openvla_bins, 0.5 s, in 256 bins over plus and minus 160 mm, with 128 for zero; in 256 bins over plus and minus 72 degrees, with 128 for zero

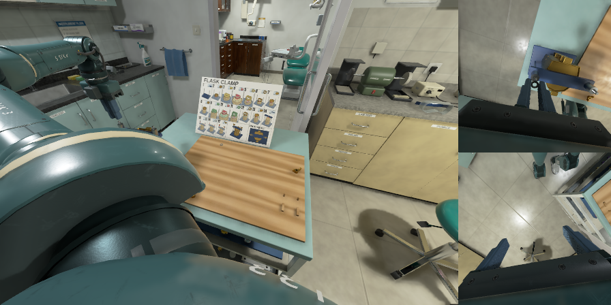R 428 174 87, 0 76 65, -64 -50 59, 110. L -423 -139 599, -1 76 65, 97 16 -18, 15. Base. Head 50 40. Camera 514, 0 -76 -65

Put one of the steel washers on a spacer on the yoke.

128 128 128 128 128 128 255 128 136 134 128 128 128 25 128 128 128 128 128
